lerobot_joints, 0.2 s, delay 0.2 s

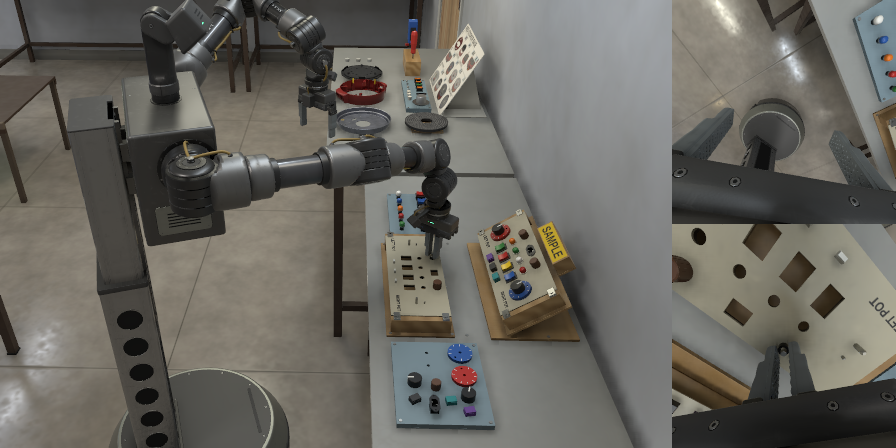R joints 90 -1 -123 37 -68 26 98, 673 -151 69, 0 0 -100, -57 82 0, 13. L joints 130 36 -127 115 -66 24 12, 481 283 268, 0 0 -100, 47 -88 0, 110. Torso joints 745. Camera 1 -1415 1069, 25 80 -54, 95 -30 0
{"right_j1.pos": 89.6, "right_j2.pos": -1.2, "right_j3.pos": -123.2, "right_j4.pos": 36.7, "right_j5.pos": -68.3, "right_j6.pos": 25.8, "right_j7.pos": 97.9, "right_grip.pos": 11, "left_j1.pos": 129.9, "left_j2.pos": 35.5, "left_j3.pos": -127.2, "left_j4.pos": 115.2, "left_j5.pos": -66.1, "left_j6.pos": 23.5, "left_j7.pos": 12.2, "left_grip.pos": 100, "t1.pos": 744.6}

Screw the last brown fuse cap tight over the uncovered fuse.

{"right_j1.pos": 91.9, "right_j2.pos": 0.9, "right_j3.pos": -121.3, "right_j4.pos": 40.9, "right_j5.pos": -69.7, "right_j6.pos": 24.5, "right_j7.pos": 97.3, "right_grip.pos": 11, "left_j1.pos": 129.9, "left_j2.pos": 35.5, "left_j3.pos": -127.1, "left_j4.pos": 115.2, "left_j5.pos": -66.1, "left_j6.pos": 23.5, "left_j7.pos": 12.3, "left_grip.pos": 100, "t1.pos": 744.6}
